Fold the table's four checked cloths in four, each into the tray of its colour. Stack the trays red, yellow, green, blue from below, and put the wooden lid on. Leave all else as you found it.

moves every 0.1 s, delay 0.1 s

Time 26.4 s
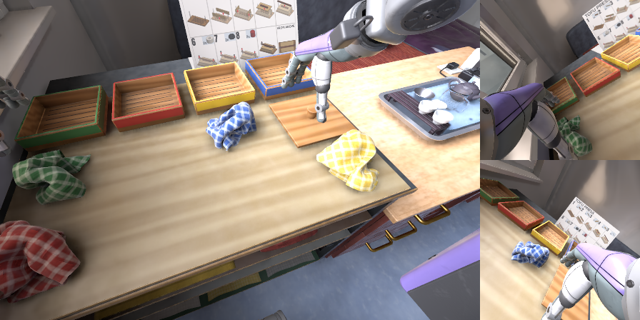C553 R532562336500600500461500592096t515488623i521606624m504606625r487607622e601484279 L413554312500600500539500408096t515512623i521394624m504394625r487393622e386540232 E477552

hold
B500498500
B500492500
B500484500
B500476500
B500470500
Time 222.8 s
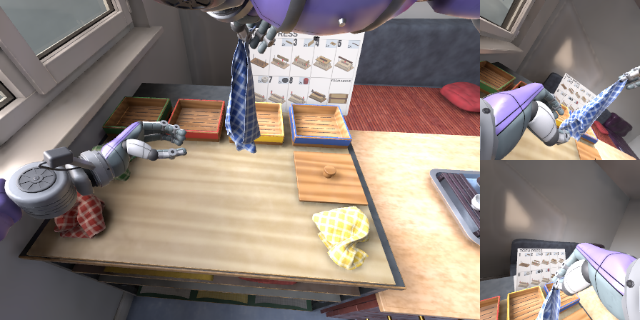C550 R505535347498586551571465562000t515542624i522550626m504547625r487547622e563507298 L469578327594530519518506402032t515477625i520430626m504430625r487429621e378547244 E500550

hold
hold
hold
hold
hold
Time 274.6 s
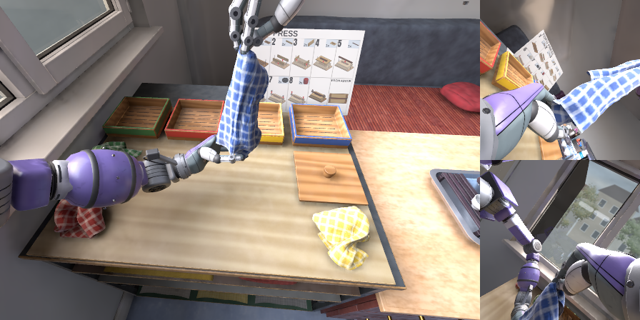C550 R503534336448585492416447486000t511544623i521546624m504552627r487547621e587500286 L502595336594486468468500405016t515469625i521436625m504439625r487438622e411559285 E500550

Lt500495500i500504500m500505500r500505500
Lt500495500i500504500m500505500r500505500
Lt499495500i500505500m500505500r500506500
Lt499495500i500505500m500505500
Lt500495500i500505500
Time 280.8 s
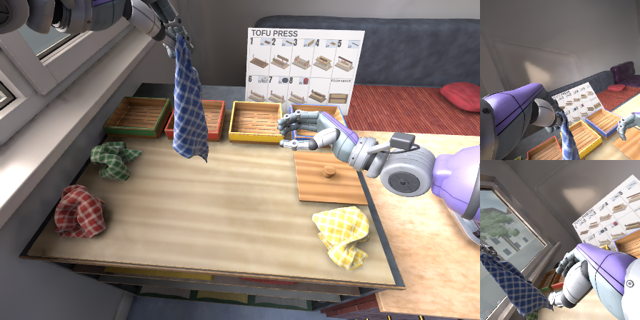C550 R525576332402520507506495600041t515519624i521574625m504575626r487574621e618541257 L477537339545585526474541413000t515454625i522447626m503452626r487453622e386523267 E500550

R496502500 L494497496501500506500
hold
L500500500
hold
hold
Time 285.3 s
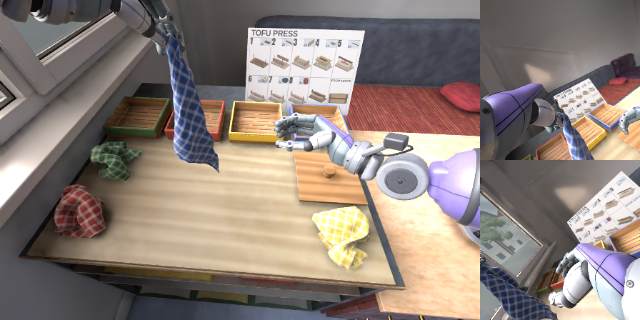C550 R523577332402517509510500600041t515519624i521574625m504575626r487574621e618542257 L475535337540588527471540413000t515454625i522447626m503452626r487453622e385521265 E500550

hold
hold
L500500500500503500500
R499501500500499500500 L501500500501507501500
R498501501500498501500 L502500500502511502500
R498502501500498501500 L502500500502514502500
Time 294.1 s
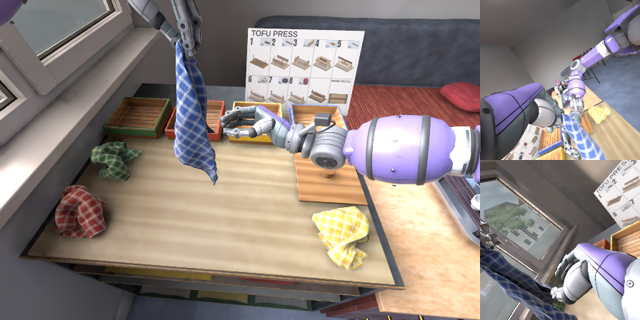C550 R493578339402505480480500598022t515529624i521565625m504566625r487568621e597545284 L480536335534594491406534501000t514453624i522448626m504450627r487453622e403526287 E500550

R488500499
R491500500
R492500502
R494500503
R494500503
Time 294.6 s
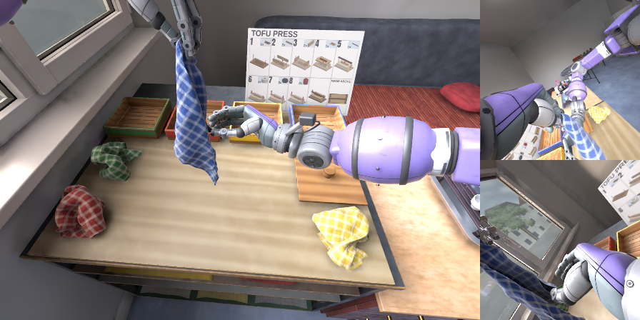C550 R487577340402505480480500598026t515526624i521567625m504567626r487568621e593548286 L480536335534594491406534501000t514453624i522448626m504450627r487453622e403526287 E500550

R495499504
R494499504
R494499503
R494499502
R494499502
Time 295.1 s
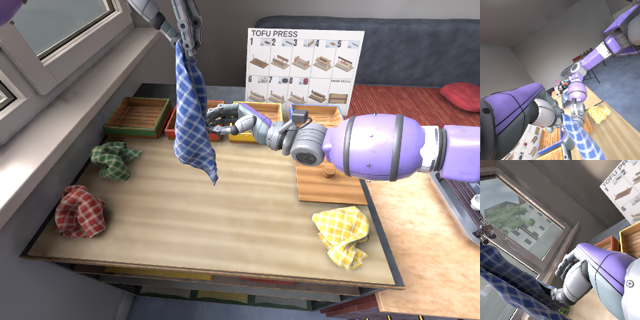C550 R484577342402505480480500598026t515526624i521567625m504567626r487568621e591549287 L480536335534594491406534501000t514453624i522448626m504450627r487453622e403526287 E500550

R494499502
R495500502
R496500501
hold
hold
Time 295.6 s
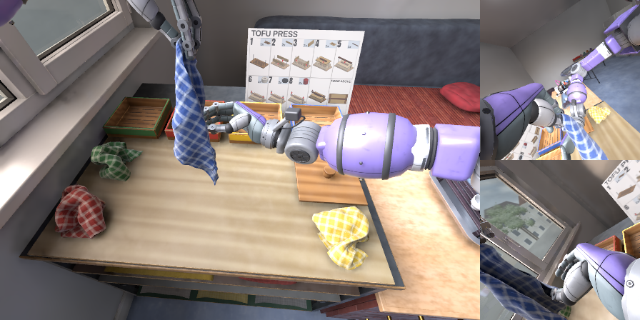C550 R482577342402505480480500598026t515526624i521567625m504567626r487568621e589549288 L480536335534594491406534501000t514453624i522448626m504450627r487453622e403526287 E500550

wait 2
R500500499t500503500i500497500m500495499r500496500
R499500498t500504500i500496500m500494499
R499500497r500496500
R499500497t500503500i500496500m500495500r500496500
R499500497t500503500i500496500m500496500r500496500
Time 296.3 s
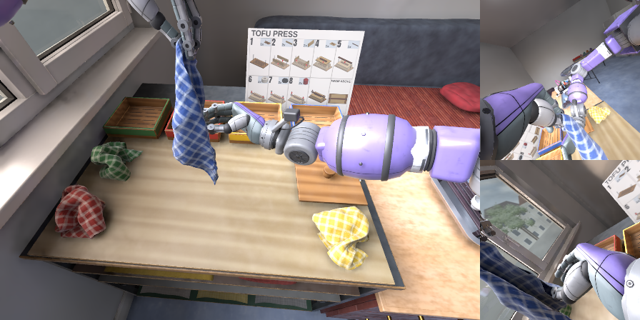C550 R481577342402505480480500598018t515530624i521563625m504562625r487564621e589550288 L480536335534594491406534501000t514453624i522448626m504450627r487453622e403526287 E500550

R499500497i500496500m500496500r500496500e501497501
R499500498t500503500i500496500m500495500r500495500e501497501
R499500498t500503500i500496500r500496500e501500500
R499500497t500503500i500496500m500496500r500495500
R499500497t500503500i500495500m500495500r500495500
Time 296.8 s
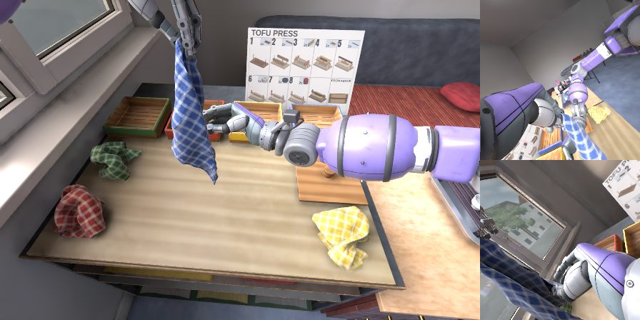C550 R480576340402505480480500598008t515534624i521557625m504555625r487557621e589550288 L480535335534594491406534501000t514453624i522448626m504450627r487453622e403526287 E500550

Rt500503500i500495500r500495500
Rt500503500i500495500m500495500r500495500
Rt500503500i500495499m500495500r500495500
Rt499504500i500495499r500495500
hold
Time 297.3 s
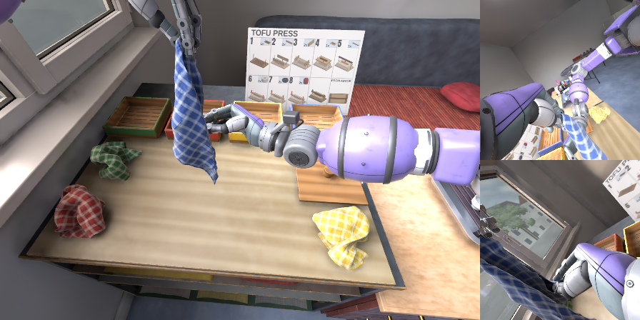C550 R480576340402505480480500598000t516537624i521551626m504549625r487550622e590550288 L480535335534594491406534501000t514453624i522448626m504450627r487453622e403526287 E500550

Rt500505500
Rt500506500
Rt500507500
Rt501511496i499493497m500496498
Rt503527488i498484493m501491495
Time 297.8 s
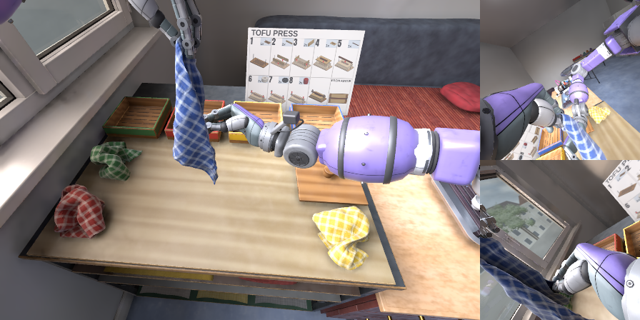C550 R480576340402505480480500598000t515539626i522551626m504548626r487547621e590550288 L480535335534594491406534501000t514453624i522448626m504450627r487453622e403526287 E500550

Rt506541476i496475487m502487492
Rt507544474i497473486m502487492
Ri499473485
Rt506540475
hold
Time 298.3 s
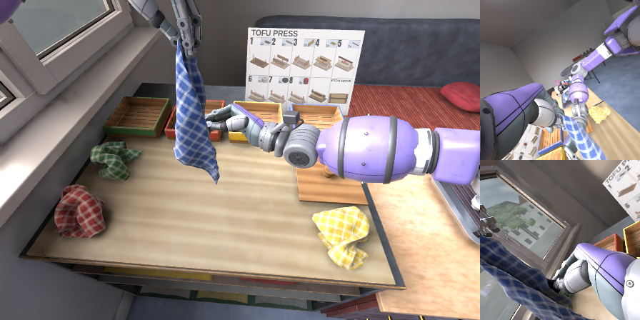C550 R480576340402505480480500598000t515543624i521550626m503545625r487547621e590550288 L480535335534594491406534501000t514453624i522448626m504450627r487453622e403526287 E500550

hold
hold
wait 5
R504498501501500498500 L498502500498498498500
R507496503502500496500 L495504500495496497500
R512494504503501494500 L491506500493493495500
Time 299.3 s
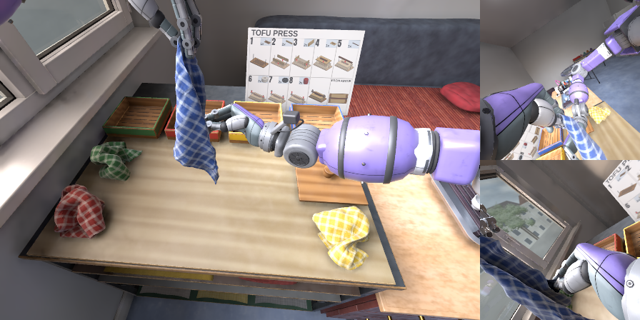C550 R480576339402505480480500598000t515544624i521551626m503545625r487547621e590550288 L480535335534593491406534501000t514453624i522448626m504450627r487453622e403526286 E500550

R514492505503501493500 L490508501491491494500e488507490
R515489504504501493500 L490509501490490493500e486507487
R516488504504501492500 L490510500489490492500
R516489503504501492500 L489510500489490492500
R516487502504501492500 L489511501489490493500
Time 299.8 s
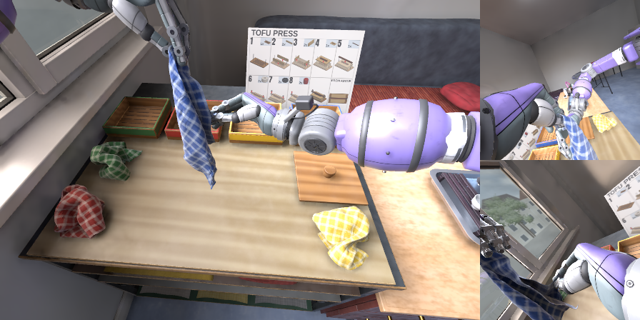C550 R488572342403518483482496598000t515544624i521551626m503545625r487547621e595542286 L476539335547587482412543479000t514453624i522448626m504450627r487453622e397530281 E500550

R515486500504501491500 L490511501490490493500
R515485499505501490500 L491512500490490493500
R514485499505502489500 L491512500490490493500
R514483499506502489500 L491512500490490493500
R514481497506501489500 L491513500489490493500
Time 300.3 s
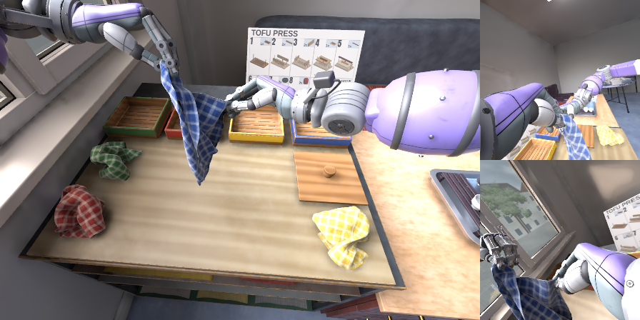C550 R496566342407536487483491598000t515544624i521551626m503545624r487547621e602533281 L471545335561576477424548456000t514453624i522448626m504451627r487453622e391536274 E500550

R514480496506501488500 L491513500490491493500e492514485
R514479495506502488500 L491514500490490492500e493517485
R512480495505502489500 L492513500490490493500e494516486
R510482496505501491500 L493512500491492494500e495513488
R507487496503501493500 L495508500494495496500e497509491
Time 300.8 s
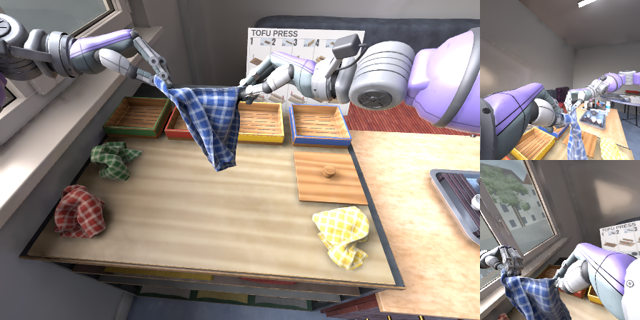C550 R504556341416555495484485597000t515545623i521551626m503545624r487547621e607522276 L467551335574562476440546435000t514453624i522448626m504451627r487453622e386543266 E500550

R505494498502500496500 L498504500497497498500
R502497499 L500501500
hold
hold
hold
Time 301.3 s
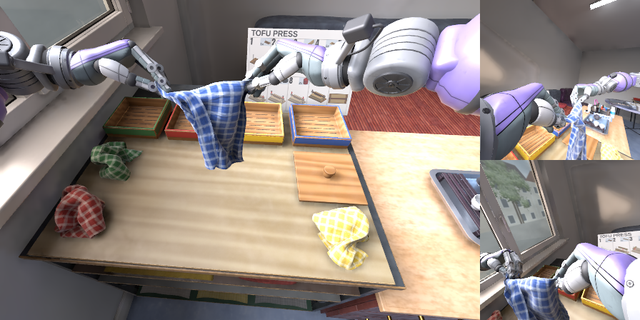C550 R506553340420560497483482597000t515545623i521552626m503545624r487547621e608517274 L466553335578558476445544429000t514453624i522448626m504451627r487453622e386546264 E500550

hold
hold
hold
hold
hold
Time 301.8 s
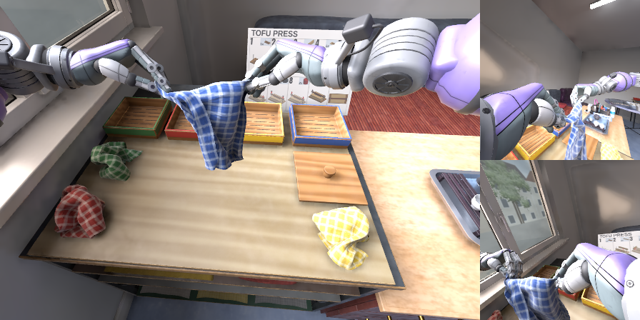C550 R506553340420560497483482597000t515545623i521552626m503545624r487547621e608517274 L466553335578559476445544429000t514453624i522448626m504451627r487453622e386546264 E500550

hold
hold
hold
hold
hold
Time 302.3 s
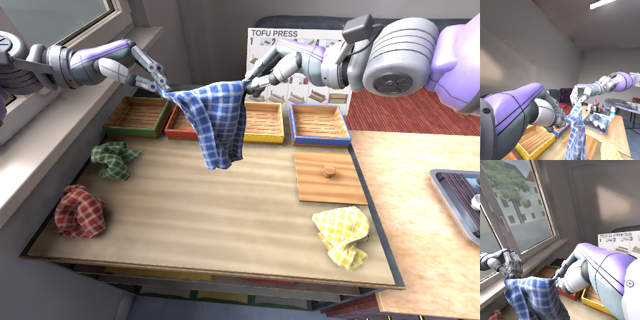C550 R506553340420560497483482597000t515545623i521552626m503545624r487547621e608517274 L466553335578559476445544429000t514453624i522448626m504451627r487453622e386546264 E500550

hold
hold
hold
hold
hold
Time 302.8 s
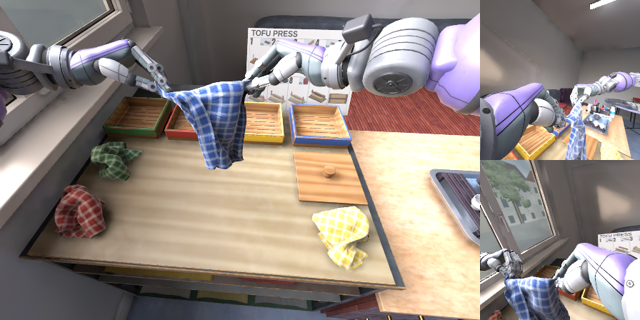C550 R506553340420560497483482597000t515545623i521552626m503545624r487547621e608517274 L466553335578559476445544429000t514453624i522448626m504451627r487453622e386546264 E500550

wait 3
Lt507458475i497525487
Lt504473486i498514493m501505495r499493501
Lt502501498i500495499m500489499r499483501
Lt501524500i500482500m500478499r499475500
Lt500529500i500480500
Lt500531500i498481499m500482499r501489499
Lt500514499i498492499m500492499r501495499
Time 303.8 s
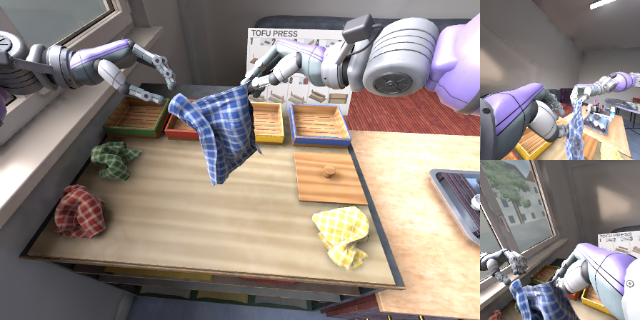C550 R506553340420560497483482597000t515545623i521551626m503545624r487547621e608517274 L466553335578558476445544429028t515474624i523430626m504431626r486429622e386546264 E500550

Lt500504500i499498500m500496500
hold
Lt500498501
R500500500500501499500
R499500500500501498500
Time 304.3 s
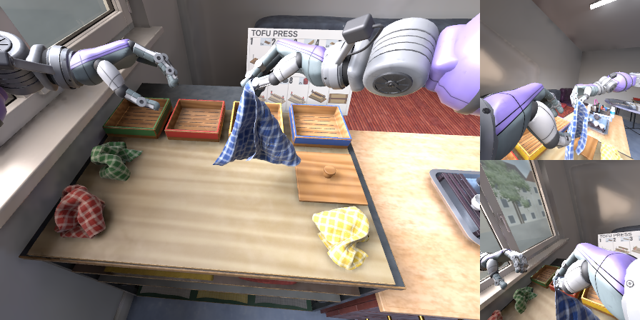C550 R506553340420560497483482597000t515545623i521551626m503545624r487547621e608517274 L466553335578558476445544429041t515481624i521425626m504425625r487426621e386546264 E500550

R499500500501501497500
R498496499503503493500 L499500500
R497494498504506489500
R496490497505508486500 L498500500
R494486497506508486500 L497500501
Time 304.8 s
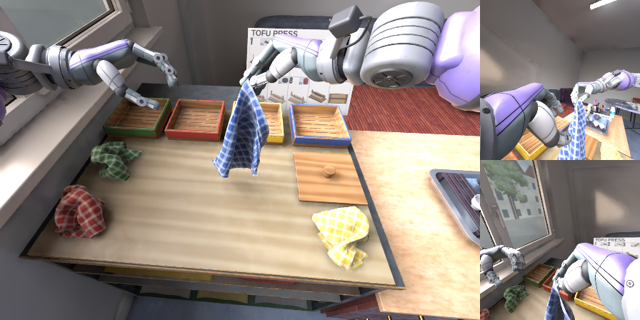C550 R505552339428569505487480597000t515545623i521552626m503545624r487547621e607518274 L466553335578558476445544429040t515481625i521425626m504425625r487426621e386546264 E500550

R493482497507508486500 L495500502e501505500
R492479496506508485500 L495500502e502507501
R491475495506508485500 L494501502
R490472495506508486500 L493500501
R491477495504506489500 L494500501
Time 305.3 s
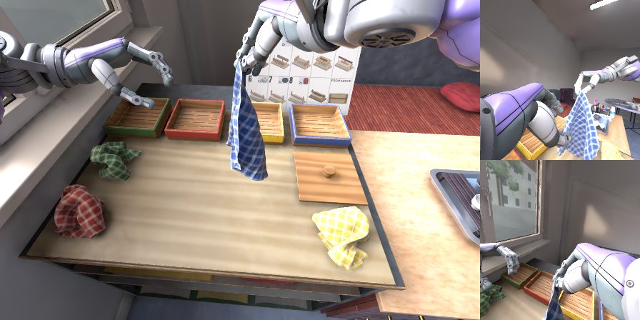C550 R502541338450584522495472596000t515545623i521552626m503545624r487547621e600508279 L463553336578558476445545429040t515481625i521425626m504425625r487426621e386547264 E500550

R493482496503505491500 L496500501
R496490498 L498500501
hold
hold
hold
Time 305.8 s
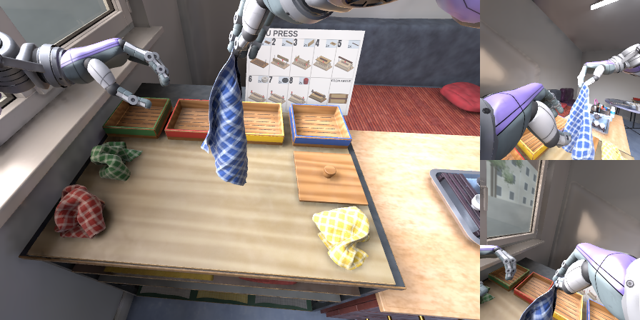C550 R500535337460587528497469595000t515545623i521552626m503545624r487547621e594500281 L462553336578558476445544429040t515481625i521425626m504425625r487426621e386547264 E500550

hold
L500501501
L500504503498498501500
L500510506495495502500
L499516510492491504500
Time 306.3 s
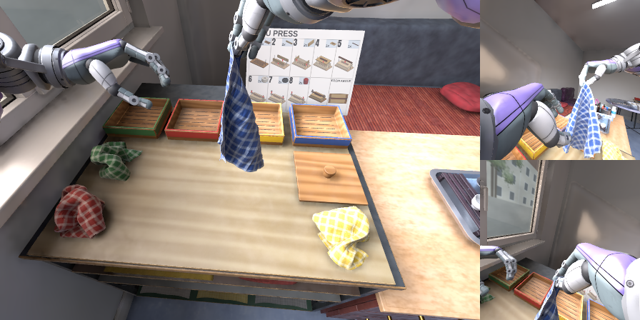C550 R500535337460587528497469595000t515545623i521552626m503545624r487547621e594500281 L462554337578559476445544429040t515481625i521425626m504425625r487426621e386547264 E500550

L497522514490488506500
L496527518488484506500
L494531520488481506500
L491533522488478506500
L488533523489476505500
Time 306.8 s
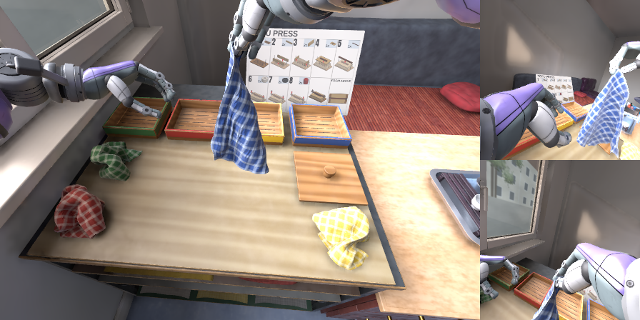C550 R500535337460587528497469595000t515545623i521552626m503545624r487547621e594500281 L459568346577562485464522409040t515481625i521425626m504425625r487426621e385547263 E500550

L486531523492475503500e499501498
L485528522495475500500
L486524520497476497500
L488518515500479494500
L492512510503483491500
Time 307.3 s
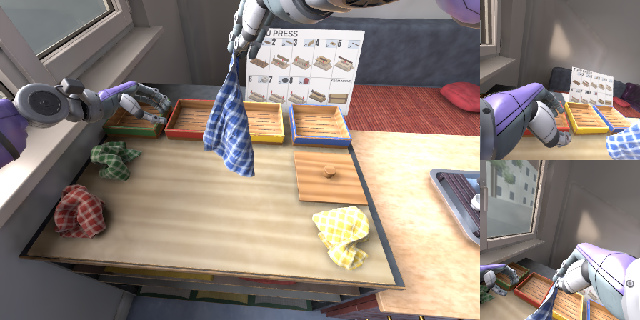C550 R500535337460587528497469595000t515545623i521552626m503545624r487547621e594500281 L453582358578562511506510401040t515481625i521425626m504425625r487426621e385546262 E500550

L496508504505487488500
L502503498505492485500e499498496
L507500491504497484500e498496497
Re499496498 L511498484503501483500e498497497
L515498476502506481500e498499496
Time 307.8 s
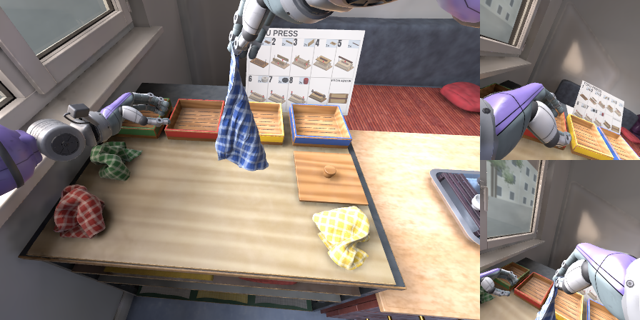C550 R500535337460587527497469595000t515545623i521552626m503545624r487547621e594500281 L453583358587541528524514404040t515481625i521425626m504425625r487426621e384545260 E500550

R500499500 L516498473500509482500e499499498
L516499471498511484500e499499498
L515500470497512486500e499499498
L513501471496512488500e499499498
L511501475495511490500e499500498
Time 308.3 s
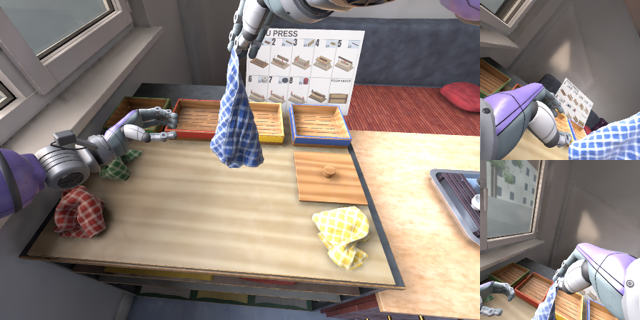C550 R500535337460587528497469595000t515545623i521552626m503545624r487547621e594499280 L461582343598515511511506401040t515481625i521425626m504425625r487426621e383545258 E500550

L508501480496509493500
L505502486497506495500
L502500493498504497500
hold
L500500500
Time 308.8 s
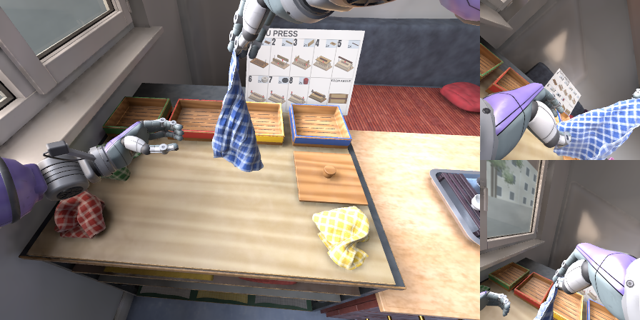C550 R500535337460587528497469595000t515545623i521552626m503545624r487547621e594499280 L464582335600505499499500400040t515481625i521425626m504425625r487426621e382545258 E500550

hold
hold
hold
hold
hold
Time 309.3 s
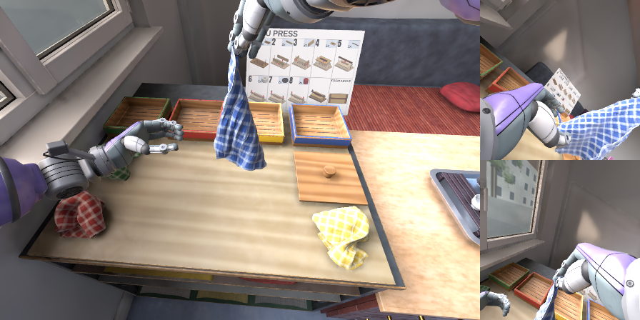C550 R500535337460587528497469595000t515545623i521552626m503545624r487547621e594499280 L464582335600505499499500400040t515481625i521425626m504425625r487426621e382545258 E500550

hold
hold
hold
hold
hold
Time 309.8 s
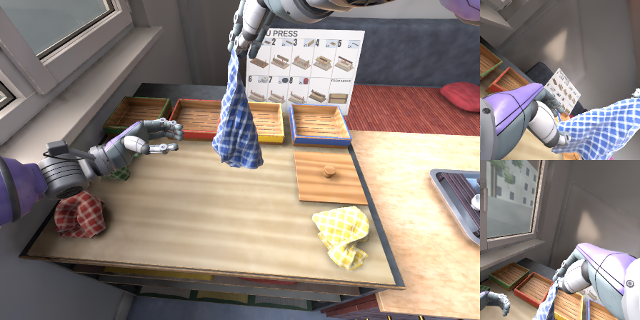C550 R500535337460587528497469595000t515545623i521552626m503545624r487547621e594499280 L464582335600505499499500400040t515481625i521425626m504425625r487426621e382545258 E500550

hold
hold
hold
hold
hold
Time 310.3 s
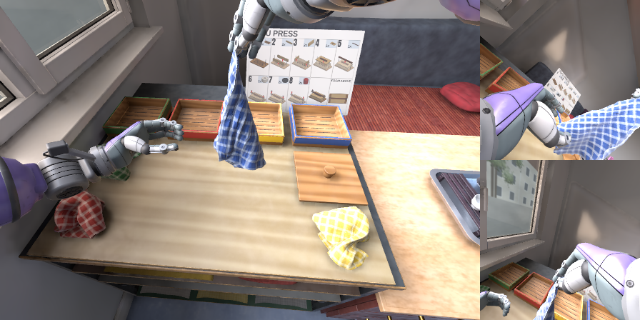C550 R500535337460587528497469595000t515545623i521552626m503545624r487547621e594499280 L464582335600505499499500400040t515481625i521425626m504425625r487426621e382545258 E500550

hold
hold
hold
hold
hold
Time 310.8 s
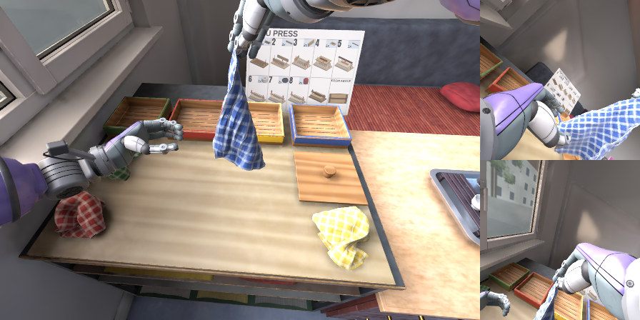C550 R500535337460587528497469595000t515545623i521552626m503545624r487547621e594499280 L464582335600505499499500400040t515481625i521425626m504425625r487426621e382545258 E500550

hold
hold
hold
hold
hold
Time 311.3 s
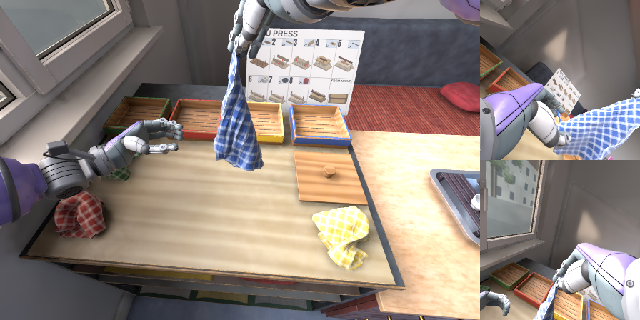C550 R500535337460587528497469595000t515545623i521552626m503545624r487547621e594499280 L464582335600505499499500400040t515481625i521425626m504425625r487426621e382545258 E500550

hold
hold
hold
hold
hold
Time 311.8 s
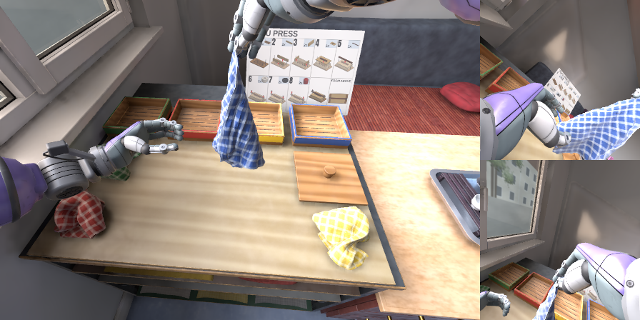C550 R500535337460587528497469595000t515545623i521552626m503545624r487547621e594499280 L464582335600505499499500400040t515481625i521425626m504425625r487426621e382545258 E500550

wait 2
R500500499501497499500 L501500500
R500500499502493498500
R501501498503488497500 L501500499500502500500
R501501497503485496500 L501500499
R501501497503483496500 L502500500500502500500
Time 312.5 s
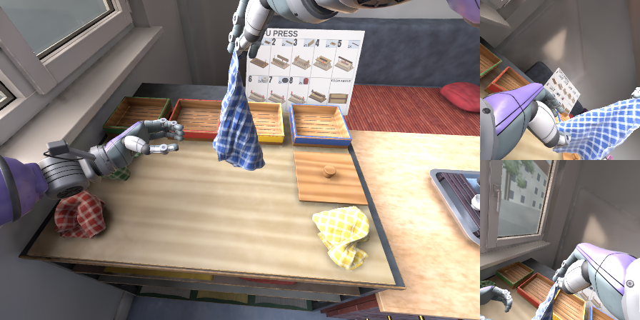C550 R500536336459588525485466593000t515545623i522552626m503545624r487547621e596500279 L465582335600505497497500400040t515481625i521425626m504425625r487426621e382545258 E500550

R501500497503482496500 L502500499500503500500
R501500497503483496500 L502500499501503500500
R501500496504483496500e505499494 L501500500501502500500
R501501496504483496500i496472485 L501500500500502500500
R501501497504483496500 L502499500500503500500
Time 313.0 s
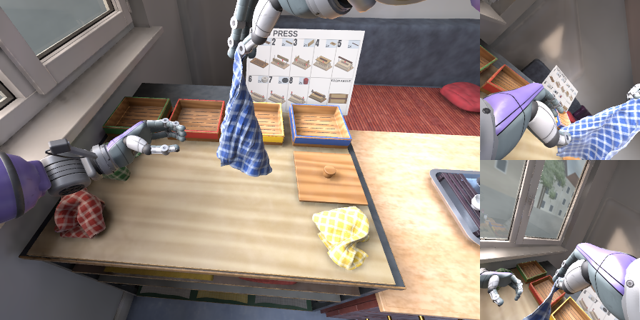C550 R501536335459589519458464583000t514546623i521551626m503546625r487547621e600502276 L466582334600505494493501400040t515481625i521425626m504425625r487426621e383545260 E500550

R501501497504482497500 L502500499500503500500
R501500497504482497500 L502501499500502500500
R501500497505483498500 L501500500500502500500
R500501496505483498500 L502500500500503500500
R500501496505483499500 L502500500500503500500
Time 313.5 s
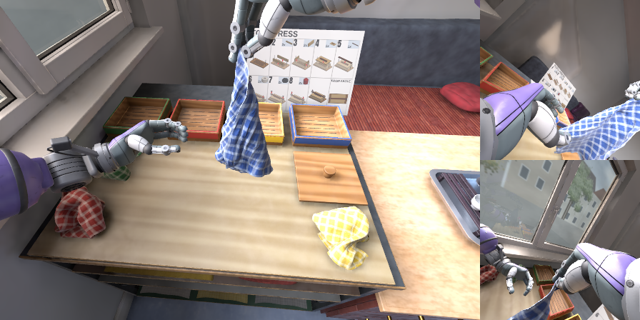C550 R501536333459590513431461561000t514546623i522551626m503547625r487547621e602505275 L466582334599505489489500401040t515481625i521425626m504425625r487426621e384544261 E500550

R501501497505482499500t507537477 L502500499500503500500
R501501497505482498500
R501501496506482498500 L501500499500502500500
R500501496506483499500e497515507 L502500500500503500500
R501501497505483499500e494511508 L502500500500503500500
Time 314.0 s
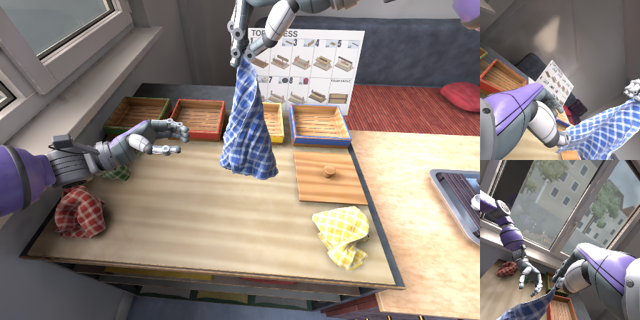C550 R501537330459591508415458533000t514546623i522551626m503547625r487547621e603515279 L467582333599505484484500401040t515481625i521425626m504425625r487426621e385544263 E500550

R501500497505482500500 L502500500500503500500
R501500496505482501500 L501500499
R501501497505483502500 L502499499500502500500
R501501497505483502500 L502500499500503500500
R501501497505483502500 L502500500500503500500
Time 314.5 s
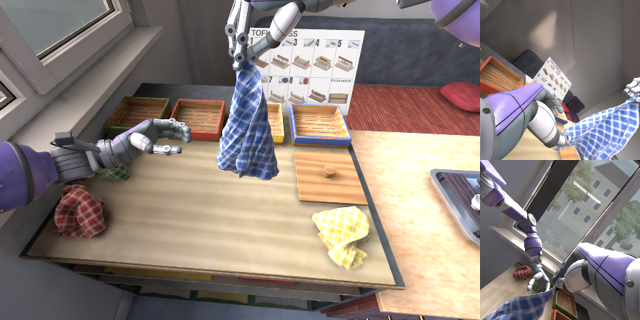C550 R502537329456590503410456502000t514545623i522550626m503548626r487547621e600522283 L468582333598505480480500402040t515481625i521425626m504425625r487426621e385544265 E500550

R501501497505482502500 L502500500500503500500
R501501497505483501500
R500501497505483501500e486504510 L501500500500502500500
R500501497505483502500 L501500499500503500500
R501501497504483502500 L502500499500503500500
